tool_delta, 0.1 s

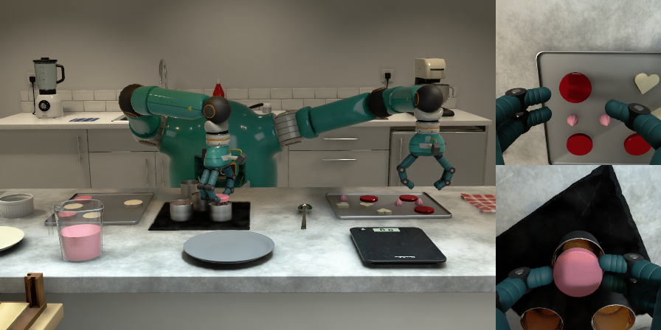R -78 394 1441, 0 100 0, -48 0 -88, 44, tips 0 -33 130, 12 27 130, -12 30 130. L 463 376 1478, 0 100 -1, -100 0 4, 54, tips 0 36 133, 12 -35 134, -12 -35 134. Base. Camera 448, 0 21 98, 100 1 0

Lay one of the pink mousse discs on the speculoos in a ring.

R501500504500501500498t500501500i500498499m500500500 L500500500500500500499t500500500i500500500m500500500 B500500500
